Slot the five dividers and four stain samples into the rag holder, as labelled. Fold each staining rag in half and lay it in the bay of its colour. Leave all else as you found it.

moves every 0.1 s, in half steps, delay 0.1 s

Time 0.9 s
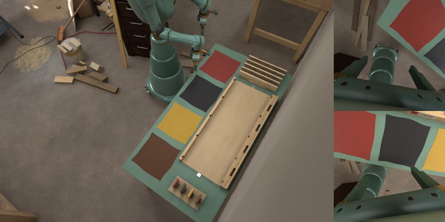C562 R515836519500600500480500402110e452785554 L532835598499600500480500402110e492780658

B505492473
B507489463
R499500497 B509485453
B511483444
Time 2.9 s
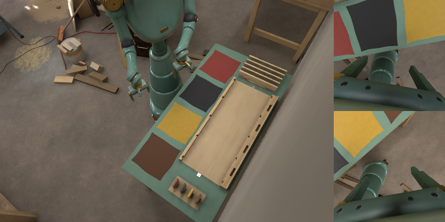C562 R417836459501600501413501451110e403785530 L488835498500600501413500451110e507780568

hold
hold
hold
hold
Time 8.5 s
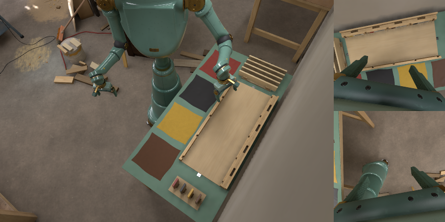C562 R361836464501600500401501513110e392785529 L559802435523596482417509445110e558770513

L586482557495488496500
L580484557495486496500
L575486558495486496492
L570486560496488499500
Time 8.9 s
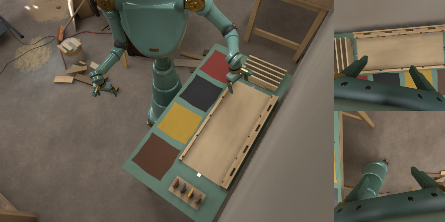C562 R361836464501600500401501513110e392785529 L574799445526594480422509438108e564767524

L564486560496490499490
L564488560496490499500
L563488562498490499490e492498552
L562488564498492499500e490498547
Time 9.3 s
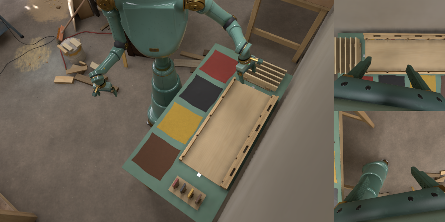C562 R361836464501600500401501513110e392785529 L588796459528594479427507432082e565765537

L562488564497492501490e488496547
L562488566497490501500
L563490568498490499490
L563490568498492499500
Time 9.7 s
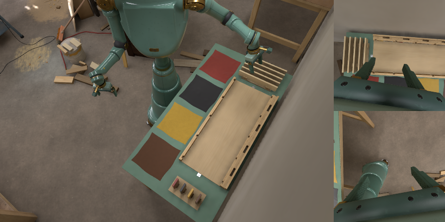C562 R361836464501600500401501513110e392785529 L604793474529593479432504427062e562763550

L562490570498492499489
L562490572498492499500
L562492572497490501490
L561492574497490501500e490496522
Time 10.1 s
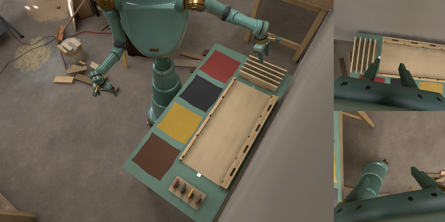C562 R361836464501600500401501513110e392785529 L615791488529593479436503423041e561762556

L559492575498492499493e492498518
L554494570498492499500
L545494560498492499496
L533496545498494499500
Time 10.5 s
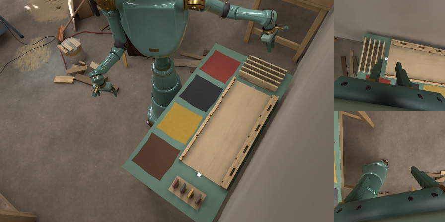C562 R361836464501600500401501513110e392786529 L629789504530593478441500419030e559760561

L522498533
L511498517
L504498506
hold
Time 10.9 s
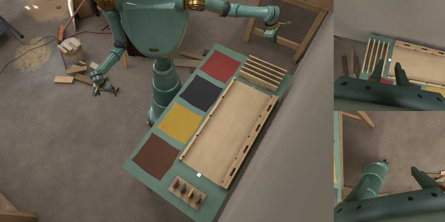C562 R361836464501600500401501513110e392786529 L632789509530593478442500418030e559759562

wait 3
L499500497
hold
hold
L500498500
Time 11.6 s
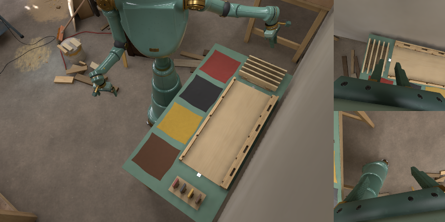C562 R361836464501600500401501513110e392786529 L632789509531593478442500418030e559759562

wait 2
R500502500 L500500500
R500506500 L500506500
R500514500e500514500 L500514500e502502511
R500522500e497526501 L499522502e507506517
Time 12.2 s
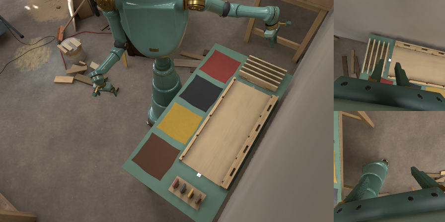C562 R361837464501600500401501513110e392786529 L632790508531593478442500418030e560760562

R499530502e497536501 L499530502e507516517
R497536501e500538500 L498534499e506522513
R500542500e503540499 L499542497e505528510
R501548498e503542499 L500548500e501530509
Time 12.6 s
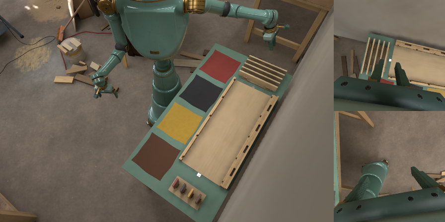C562 R361844464501600500401501513110e392795529 L632797509531593479442500418030e561764565

R500552500e505542498 L500552500e501532509
R499546502e503542499 L500546500e502532507
R499540502e500542500 L500540500e502532505
R500540500e498542499 L500538500e502532505
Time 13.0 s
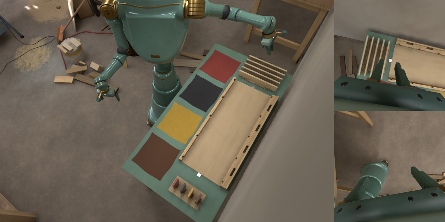C562 R361854464501600500401501513110e393801529 L632807509531593479442500418030e561769566

R500542500e500542500 L500540500e502532505
R500542500e500542500 L499542502e501532504
R500540500e500542500 L499540502e501534504
R500540500e500542500 L500540500e501534504
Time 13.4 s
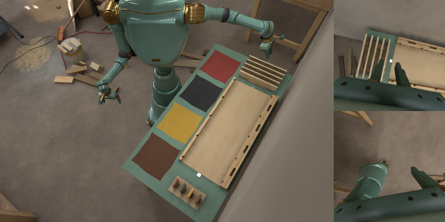C562 R361864464501600500401501513110e393813529 L632817509530593479442500418030e561778568

R500540500e500542500 L500540500e503532503
R500542500e500542500 L500542500e501532503
R500542500e500542500 L500540500e501532503
R499540502e500542500 L500540500e501534503
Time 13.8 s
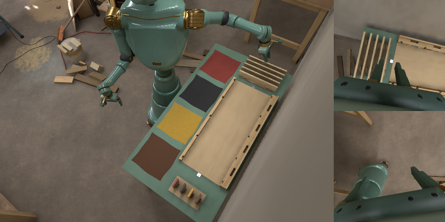C562 R361873464501600500401500513110e393822529 L632826509531593479442500418030e562785568

R500538500e498542499 L498538499e501532503
R500542500e501542498 L498540499e499532502
R498542499e501542498 L500540500e499532502
R500540500e498542499 L499540502e499532502
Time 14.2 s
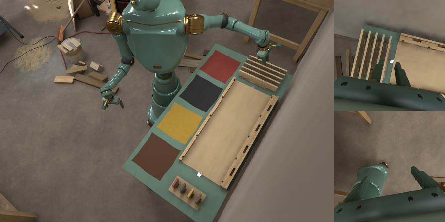C562 R361882464501600500401501513110e393831529 L632835508531593478442500418030e562792569

R500540500e500542500 L500542500e499532502
R499542502e500542500 L500540500e500532500
R500538500e498542499 L500538500e500532500
R500540500e499542497 L500538500e500532500
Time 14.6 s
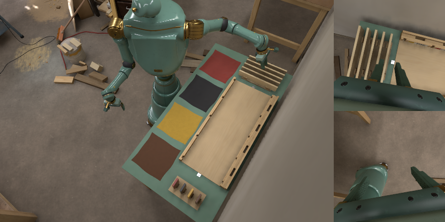C562 R361891464501600500401501513110e392840529 L632843509531593478442500418030e562799569

R500542500e501542498 L499542502e500532500
R500540500e501542498 L500540500e500530500
R500538500e500542500 L500540500e500530500
R500542500e501542498 L498540499e500530500
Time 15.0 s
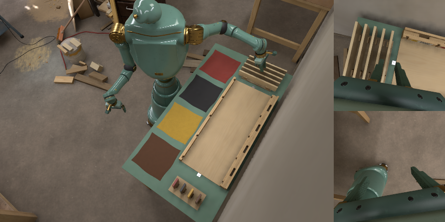C562 R361900464501600500401501513110e393849529 L632852509531593479442500418030e562806569

R500542500e501542498 L497542501e498530499
R500540500e500542500 L500540500e498528499
R500538500e498542499 L500538500e501528498
R500538500e498542499 L500538500e501526498
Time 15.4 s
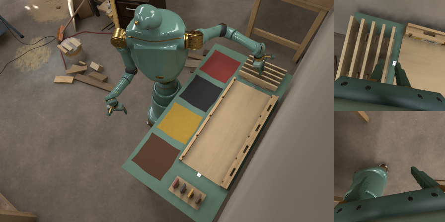C562 R361908464501600500401501513110e393856529 L632860509531593479442500418030e561811569

R500540500e500542500 L500538500e500526500
R500536500e498542499 L500534500e500522500
R500528500e494542500 L500528500e500518500
R500518500e496530501 L500520500e500510500
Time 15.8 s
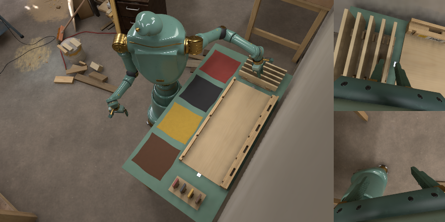C562 R361916464500600500401500513110e392867529 L632869509531593479442500418030e561817569

R498512499e498516499 L500512500e502500501
L499506502e501494503
hold
hold
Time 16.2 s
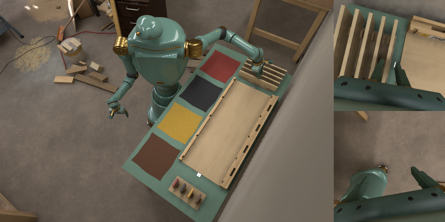C562 R361918464500600500401500513110e392869529 L632871509531593479442500418030e562817569

hold
L503508499
L504518499e494526492
L504528499e488546485
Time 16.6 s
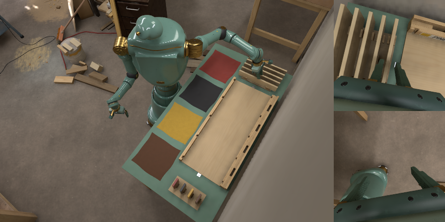C562 R361919464500600500401500513110e392869529 L632873509531593478442500418030e562817569

L504536501e486556480
L503540499e484556478
L500542500e483554477
L500540500e485540482
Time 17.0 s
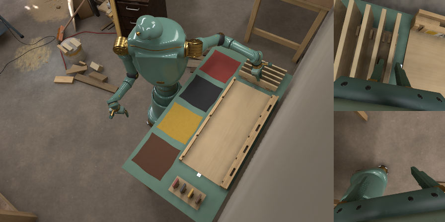C562 R361919464500600500401500513110e392870529 L633882508530593478442500418030e558831564

L500540500
L500532500
L499522502
L499512502
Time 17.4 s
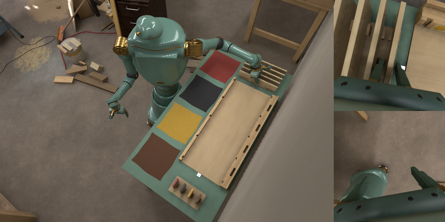C562 R361919464500600500401500513110e392870529 L633889508530593478442500418030e557835562

hold
L500500500
L500498500500500500490
hold
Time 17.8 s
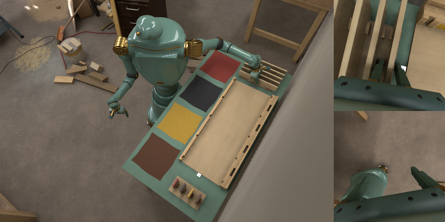C562 R361919464500600500401500513110e392870529 L633889509530593478442500418020e557835561

hold
L500500500500500500480
hold
hold
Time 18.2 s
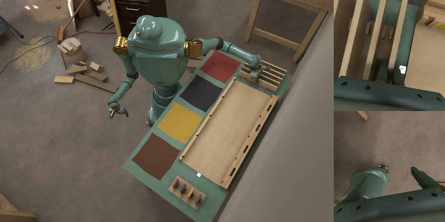C562 R361919464501600500401500513110e392870529 L633889509531593478442500418012e557835561

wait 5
L500492500
L500482500
L500472500
L498466499
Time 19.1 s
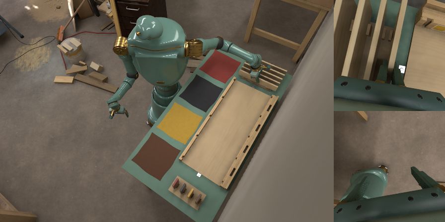C562 R361919464500600500401500513110e392870529 L633887509530593478442500418012e557834562

L495460496
L493458489
L486464480
L480474472
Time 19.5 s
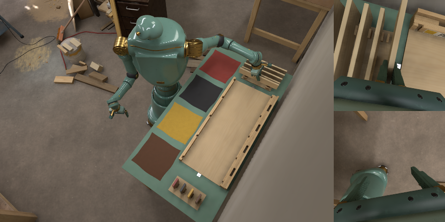C562 R361919464500600500401500513110e392870529 L632879507531593479442500418012e558830564

L476486464
L474494459e503506491
L472498459
L473500461
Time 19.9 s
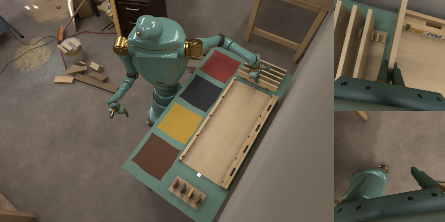C562 R361919464500600500401500513110e392869529 L626876499531593479442500418012e560829563

L478504467
L482508473
L488512481
L491512489
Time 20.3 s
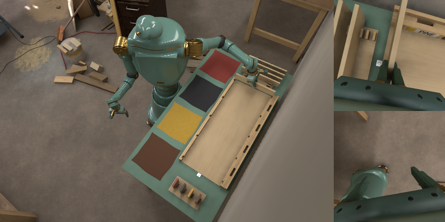C562 R361919464501600500401501513110e392869529 L622878492531593479442500418012e561831561

L495508496
hold
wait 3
L500500500
L501506503
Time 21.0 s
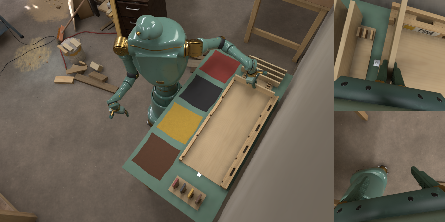C562 R361919464500600500401500513110e392869529 L621879491530593479442500418012e561831560

L501508503
L499508502
L499510502
L500510500
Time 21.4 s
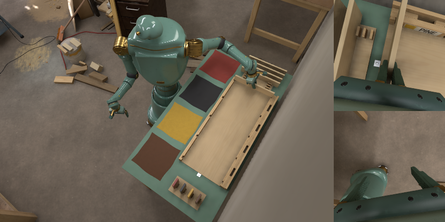C562 R361919464500600500401500513110e392869529 L621881492530593479442500418012e560832560

L500510500
L500510500
L499512502
L500512500501500503500
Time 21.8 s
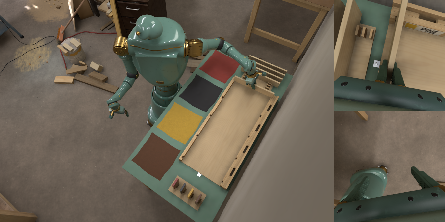C562 R361919464501600500401501513110e392869529 L621883492532592478442500418012e559834560

L500512500
L500512500
L500514500
L500514500
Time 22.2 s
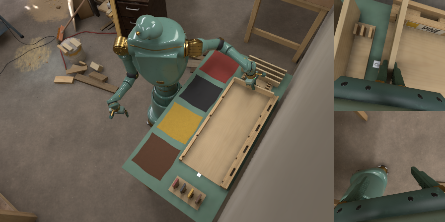C562 R361919464501600500401501513110e392869529 L621885492532592478442500418012e558835560

L500500500500500500500
L500500500499500502500
hold
hold
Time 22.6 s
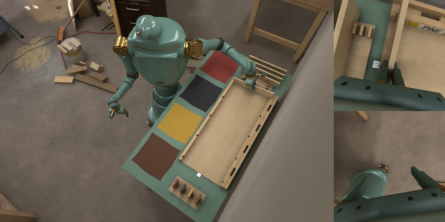C562 R361919464501600500401500513110e392869529 L621885491531592477442499418012e558835560

L500500500502500501500
hold
hold
L497500503501500503500
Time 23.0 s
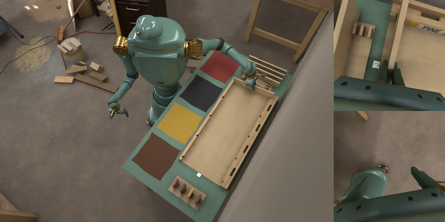C562 R361919464501600500401501513110e392869529 L621885491532592478442500418012e558835560

L492498504
L492498504
L497500503501500503500
L499502502501500503500
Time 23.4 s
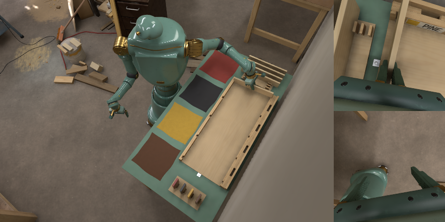C562 R361919464500600500401500513110e392869529 L620885492530593478442500418012e558834560

L500502500503500503500
L500504500503500503500
L500506500502500505500
L501508498
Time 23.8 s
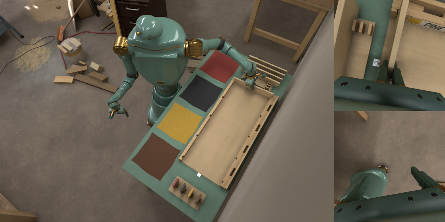C562 R361919464500600500401500513110e392869529 L620887492528594480443500418012e560834559

L501506498503502503500
L500506500503500503500
L500506500503500503500
L500506500503500503500
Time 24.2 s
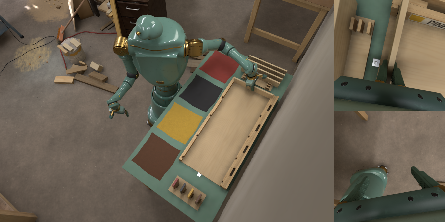C562 R361919464500600500401500513110e392869529 L621888492525595482442500418012e561833558

L500504500502500505500
L500504500
L500506500
L498506499
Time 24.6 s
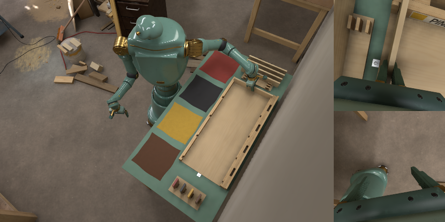C562 R361919464501600500401500513110e392869529 L621890492523596483442500418012e562833557

L498508499
L500500500500500500500
hold
hold
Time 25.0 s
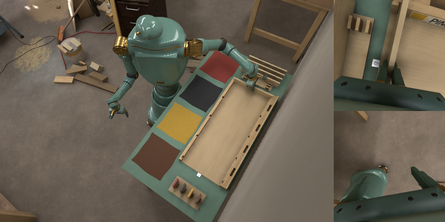C562 R361919464501600500401501513110e392869529 L621890492524596483442500418012e562833557

hold
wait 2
L500500500500500500517
hold
hold
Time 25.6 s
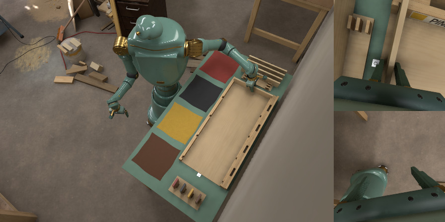C562 R361919464500600500401500513110e392869529 L621890492524596483442500418029e562833557

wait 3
L499500502
L499498504
hold
hold
L500498500
L500480500
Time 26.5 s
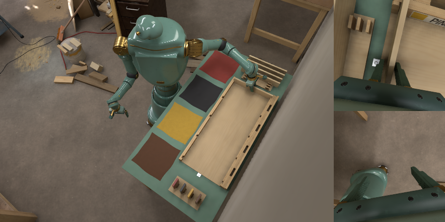C562 R361919464501600500401500513110e392869529 L621889492524596483442500418029e562833557

L500458500
L501440503
L507428509e510478508
L522438529e495498507
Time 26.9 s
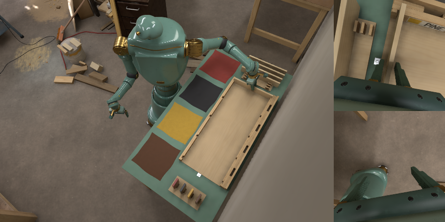C562 R361919464500600500401500513110e392869529 L621882492524596483442500418029e564829559

L537458551498500499500e488504511
L548478568496500494500
L551494573494500492500
L552502571494500492500
